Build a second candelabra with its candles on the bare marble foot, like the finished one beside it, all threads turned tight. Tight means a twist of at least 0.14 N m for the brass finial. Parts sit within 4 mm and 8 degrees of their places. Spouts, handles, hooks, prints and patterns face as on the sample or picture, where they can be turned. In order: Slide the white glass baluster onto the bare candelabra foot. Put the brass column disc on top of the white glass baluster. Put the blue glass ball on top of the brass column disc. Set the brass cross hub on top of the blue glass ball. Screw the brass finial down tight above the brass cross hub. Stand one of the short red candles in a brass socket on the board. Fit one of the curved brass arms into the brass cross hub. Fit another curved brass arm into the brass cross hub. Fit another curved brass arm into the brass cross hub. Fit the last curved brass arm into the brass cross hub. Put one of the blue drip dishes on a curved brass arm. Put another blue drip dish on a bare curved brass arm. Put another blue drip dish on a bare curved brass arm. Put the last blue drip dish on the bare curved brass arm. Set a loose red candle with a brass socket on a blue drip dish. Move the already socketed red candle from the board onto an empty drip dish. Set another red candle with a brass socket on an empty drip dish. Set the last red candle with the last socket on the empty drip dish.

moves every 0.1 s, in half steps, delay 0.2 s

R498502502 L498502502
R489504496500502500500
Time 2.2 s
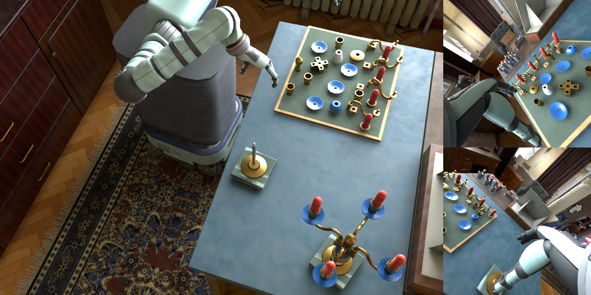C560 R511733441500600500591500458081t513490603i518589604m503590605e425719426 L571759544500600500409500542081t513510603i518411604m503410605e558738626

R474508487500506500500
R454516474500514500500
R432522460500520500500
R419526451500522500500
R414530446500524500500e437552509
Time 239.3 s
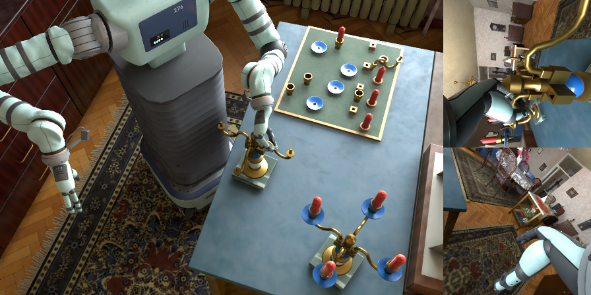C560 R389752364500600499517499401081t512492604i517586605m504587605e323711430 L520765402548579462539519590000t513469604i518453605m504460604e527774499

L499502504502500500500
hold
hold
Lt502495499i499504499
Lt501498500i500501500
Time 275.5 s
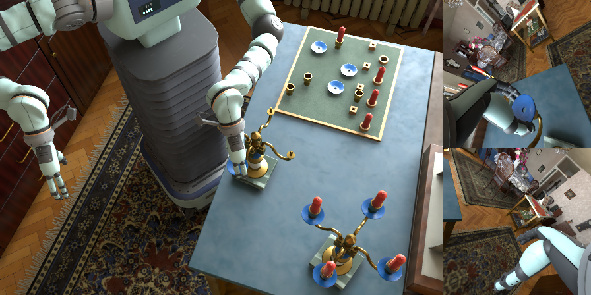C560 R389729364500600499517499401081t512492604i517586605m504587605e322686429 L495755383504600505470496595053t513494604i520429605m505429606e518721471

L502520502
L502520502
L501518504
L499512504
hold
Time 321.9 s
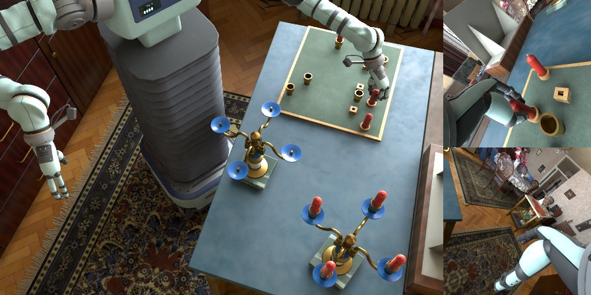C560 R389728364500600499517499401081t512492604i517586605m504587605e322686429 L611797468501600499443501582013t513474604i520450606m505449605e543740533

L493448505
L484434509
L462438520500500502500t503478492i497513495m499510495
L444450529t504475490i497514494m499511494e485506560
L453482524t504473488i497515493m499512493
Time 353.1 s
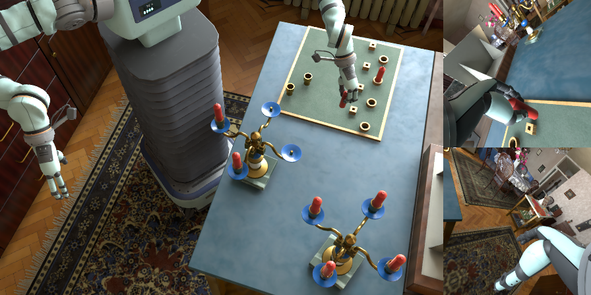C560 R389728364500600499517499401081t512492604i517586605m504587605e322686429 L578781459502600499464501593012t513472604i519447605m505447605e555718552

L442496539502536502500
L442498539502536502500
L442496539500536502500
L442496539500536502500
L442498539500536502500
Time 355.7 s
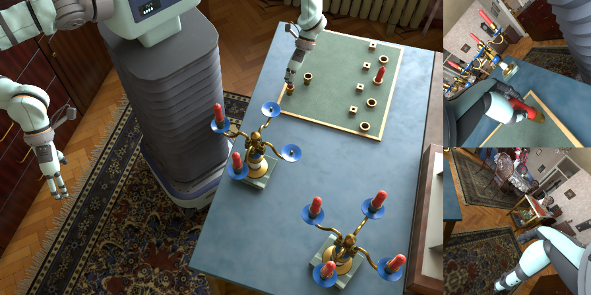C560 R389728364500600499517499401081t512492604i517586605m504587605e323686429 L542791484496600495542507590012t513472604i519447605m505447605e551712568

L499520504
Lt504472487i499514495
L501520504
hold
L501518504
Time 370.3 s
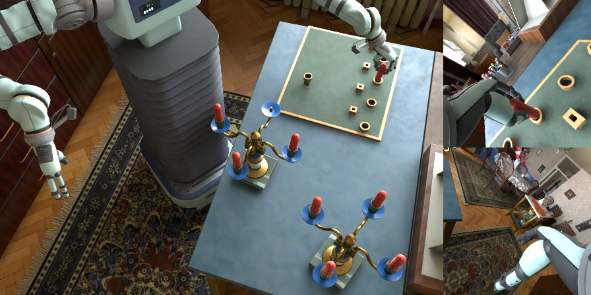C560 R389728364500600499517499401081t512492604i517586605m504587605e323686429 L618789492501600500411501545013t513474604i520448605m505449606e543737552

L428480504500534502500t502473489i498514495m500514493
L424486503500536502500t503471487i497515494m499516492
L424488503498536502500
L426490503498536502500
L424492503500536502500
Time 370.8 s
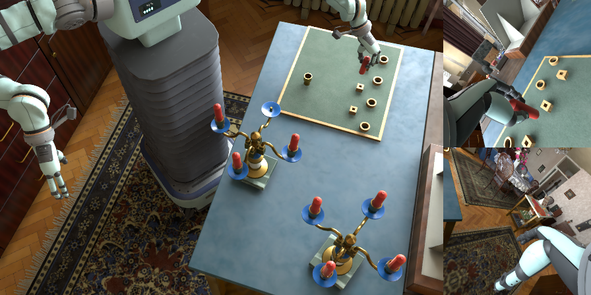C560 R389728365500600499517499401081t512492604i517586605m504587605e323686429 L600782493501600500428501570011t513474604i520449605m502451605e539733568

L424492503500538502500
L424494503500538502500
L424494503500536502500
L424496503500536502500e491480529
L426498503500538502500t501471487i498516494e492482525
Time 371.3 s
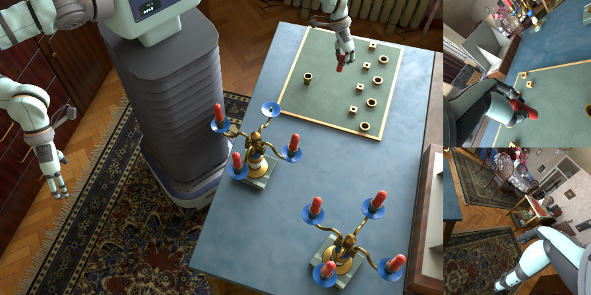C560 R389728365500600499517499401081t512492604i517586605m504587605e323685429 L579779493501600499456501590011t513473604i520449605m501452605e535728579

L426500503500536502500e492484521
L429504502500534502500
L443510502500528502500
L463518502500520502500
L480518500500510502500t501474489i496514494m503512493
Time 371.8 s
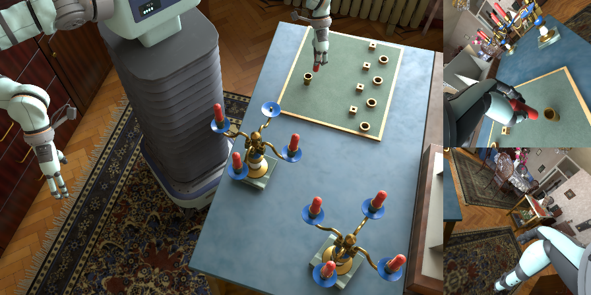C560 R389728365500600499517499401081t512492604i517586605m504587605e323686429 L560779494500600499486501599010t512473604i521450605m501452605e532725584

L492510501t500479492i497511495m504510495
hold
Lt500479492m502510495
Li497511496m500510495
Lt503478491
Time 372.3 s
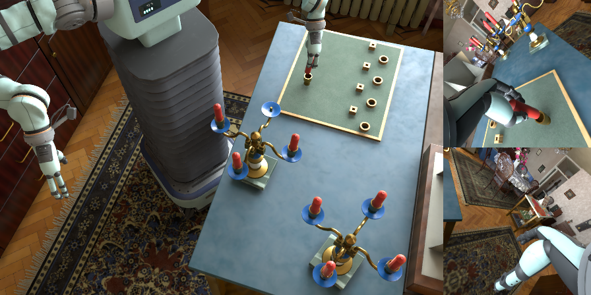C560 R389728365500600499517499401081t512492604i517586605m504587605e323686429 L558781494499600499491501600012t510474604i521450605m506449606e532726584

hold
L502504500t504477491i498512495m499512494
Lt505477491m499513494
Lt505476491
Lt505475490i497513495
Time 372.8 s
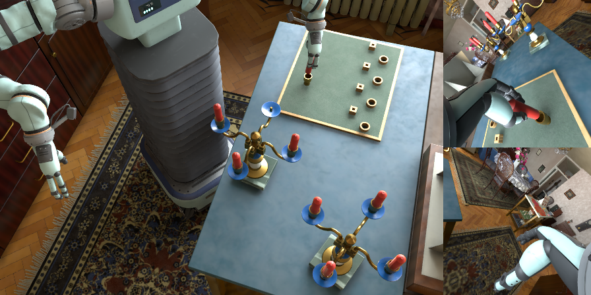C560 R389728365500600499517499401081t512492604i517586605m504587605e323686429 L558782494499600499491501600012t510474604i521450605m505449606e532726584

Lt505475490m499513494
Lt506474490
L500510502498502498500t506474489i496514494m499514493
L497518504499502496500t506473489m500514493
L497520504497500493500t505473488i496515494
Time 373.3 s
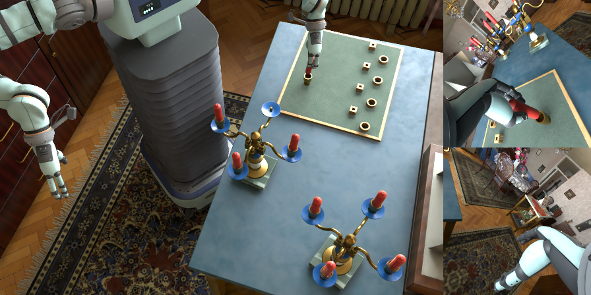C560 R389728365500600499517499401081t512492604i517586605m504587605e323686429 L558782494500600499491501600012t511474604i521449605m504449606e531727584

L498520502497500493500t505472488m500514493
L500520502t505471487
L500520502
L500520500
L500524500
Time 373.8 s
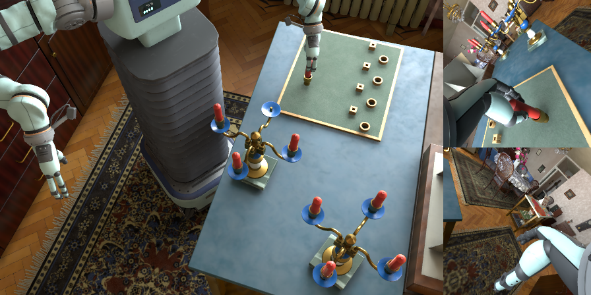C560 R389728365500600499517499401081t512492604i517586605m504587605e323686429 L558787494504600497491503600012t513474604i519449605m506450606e528730584

L500524502
L500526502
L500526502
L500524502
L500524502
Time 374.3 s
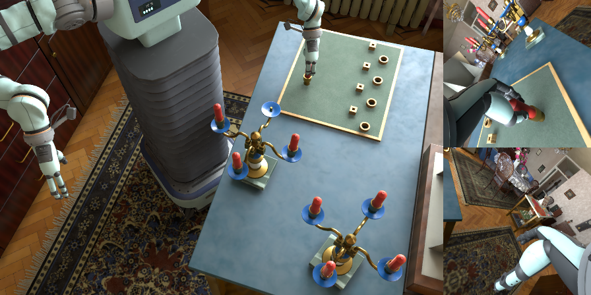C560 R389728365500600499517499401081t512492604i517586605m504587605e323686429 L558792494504600497491503600012t513474604i519449605m506450606e527732583

Li498515494m499515492
hold
hold
hold
L499508504
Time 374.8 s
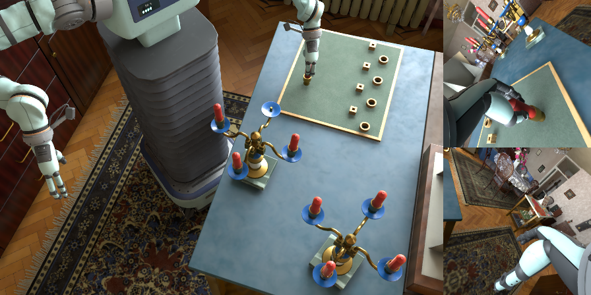C560 R389728365500600499517499401081t512492604i517586605m504587605e323686429 L558792494505600497491504600013t513474604i520449605m507450605e527733583

L499490504e499494506
L500466500e506482511
L501440496
L496420487
L492408476
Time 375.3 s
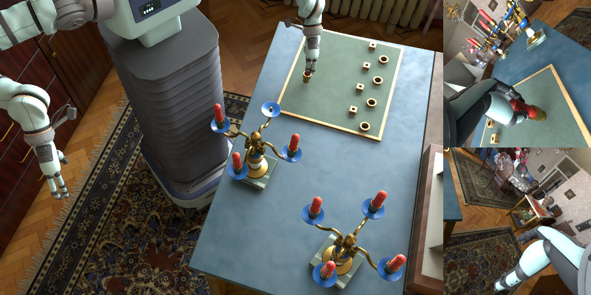C560 R389728365500600499517499401081t512492604i517586605m504587605e323686429 L558784494504600497491503600013t514474604i520449605m508449606e529729584

L489412459498500500500
L484422442498500502500e547476466
L480436428498502502500e550490448
L480446419e552496434
L476454415498502502500e548504423
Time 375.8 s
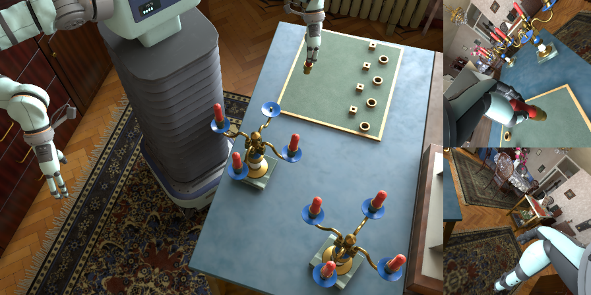C560 R389728365500600499517499401081t512492604i517586605m504587605e323686429 L554762481504600497492504600013t514474604i520449605m508449606e541721578

L470458414
L464458417498502502500
L457456419496502501500
L450456424496502501500
L445454432498502502500e522500408
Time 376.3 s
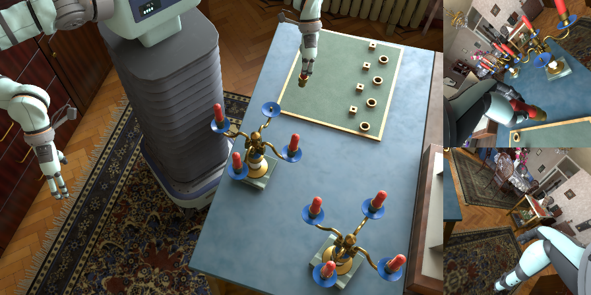C560 R389728364500600499517499401081t512492604i517586605m504587605e323685429 L545749457503600495493505600013t514474604i520449605m508449606e552723554

L438454438498504502500e516498409
L433454444496504501500
L432460448495502503500
L437470452
L453490467498502502500
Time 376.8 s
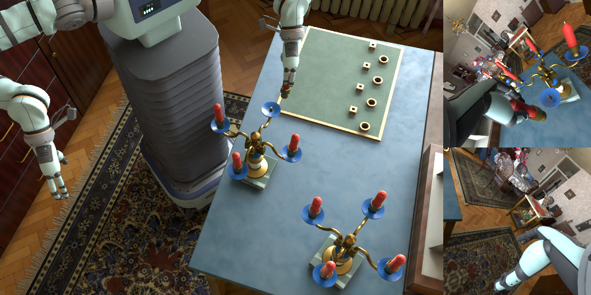C560 R389728364500600499517499401081t512492604i517586605m504587605e323686429 L528737439501600493495507600013t514474604i520449605m508449606e556722529

L471508483
L489510494
hold
hold
hold
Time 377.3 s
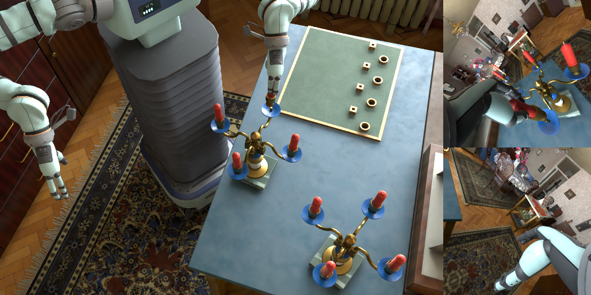C560 R389729364500600499517499401081t512492604i517586605m504587605e322686429 L521736434501600492496508600013t514474604i520449605m508449606e554723520

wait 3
L499502504
hold
hold
L501508504500500498500
L501516504501500494500
L501520504501500492500
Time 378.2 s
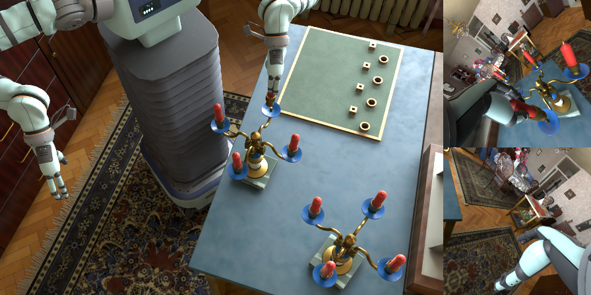C560 R389728364500600499517499401081t512492604i517586605m504587605e322686429 L521736434501600492496508600013t514474604i520449605m508449606e554723521

L501522504501500492500
L501518504
L501514504e494510501
L500514502
L500516502
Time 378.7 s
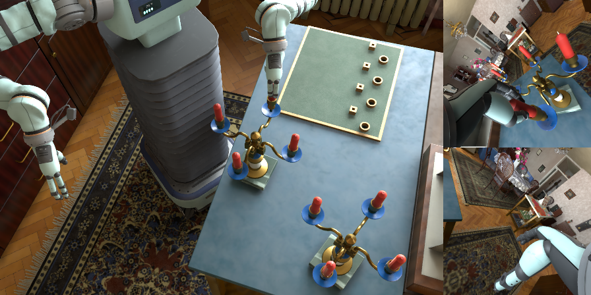C560 R389729364500600499517499401081t512492604i517586605m504587605e322686429 L521741434506600493496507600013t514474604i520449605m508449606e553726521

L500518502
L500516502
L500510502
hold
L501502504
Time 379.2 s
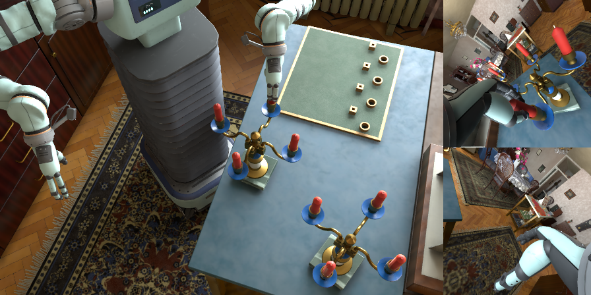C560 R389729364500600499517499401081t512492604i517586605m504587605e322686429 L521745434506600493497507600013t514474605i520449605m508449606e551728522

hold
hold
Lt503477491i498511496m497513494
Lt501492498i499504499m499504498
Lt500501500i500499500m500499500
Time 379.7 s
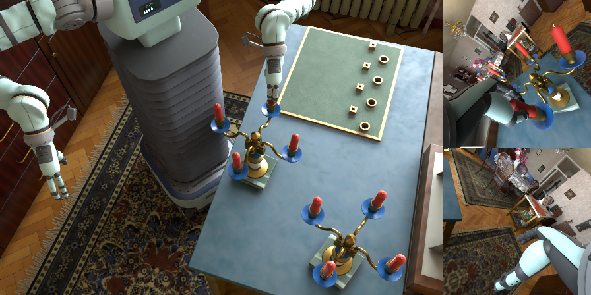C560 R389729364500600499517499401081t512492604i517586605m504587605e322686429 L521745434506600493496507600013t514474605i520449605m508449606e551728522

Lt499501500i500499500m501498500
Lt499502500i500498500m501498500
Lt500502500i500498500m501497500
Lt500505500i499495500m501493500
Lt499509499i499490499m499488499
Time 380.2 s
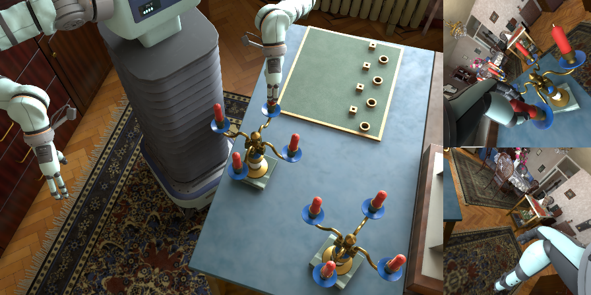C560 R389729364500600499517499401081t512492604i517586605m504587605e322686429 L521745434506600493496507600018t514477605i521446606m507447606e551728522

Lt499507500i500492500m498491500
Lt499504500i500495500m498495500
Lm499500500
hold
L500500502t500499500
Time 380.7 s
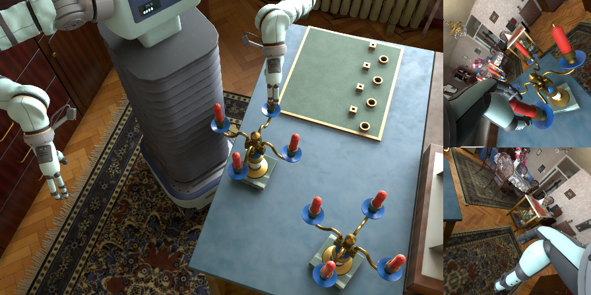C560 R389729364500600499517499401081t512492604i517586605m504587605e322686429 L521745434506600493496507600036t513485605i520437605m506437605e551728522

L499482504
L499460506
L502434511m499500500
L513416519
L538424539
L563442560e529448568
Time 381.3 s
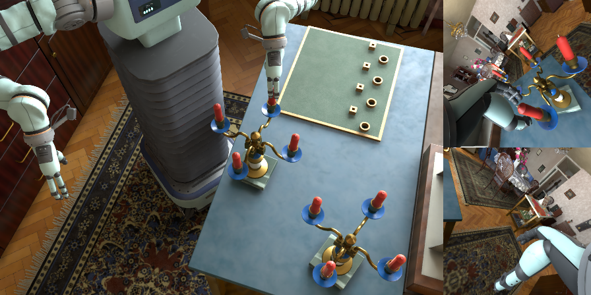C560 R389729364500600499517499401081t512492604i517586605m504587605e322686429 L521734436506600493496507600035t513484605i520437605m506437605e556719520

L575458570e519462587
L573470570e509468589
L554494552
L531514530
L514516513
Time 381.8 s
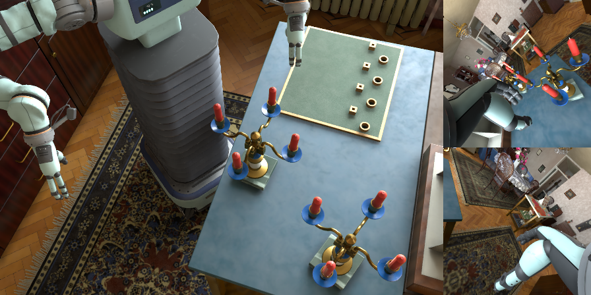C560 R389728365500600499517499401081t512492604i517586605m504587605e322685429 L538720451506600493497508600035t513484605i520437605m505437605e560710541

hold
hold
hold
hold
L501502504
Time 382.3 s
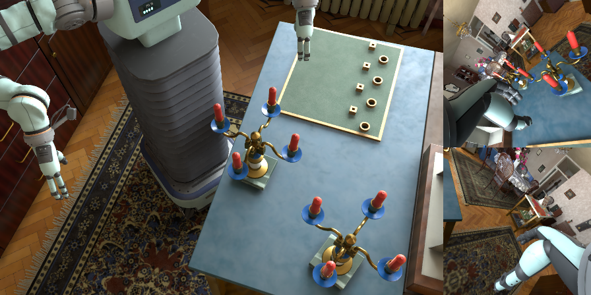C560 R389729364500600500517500401081t512492604i517586605m504587605e323685429 L541722453506600493497507600035t513484605i520437605m505437605e559711544

hold
hold
hold
hold
hold
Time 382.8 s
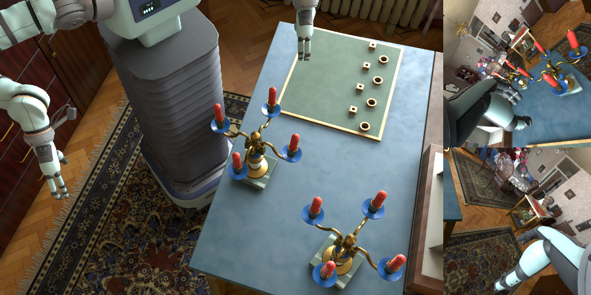C560 R389728364500600499517499401081t512492604i517586605m504587605e323685429 L541722453506600493496507600035t513484605i520437605m505437605e559711544

hold
hold
hold
hold
hold
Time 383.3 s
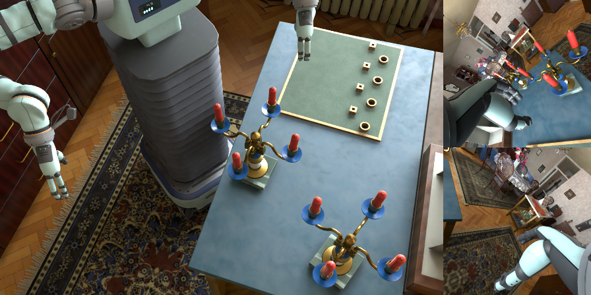C560 R389728364500600499517499401081t512492604i517586605m504587605e323685429 L541722453506600493496507600035t513484605i520437605m505437605e559711544

done
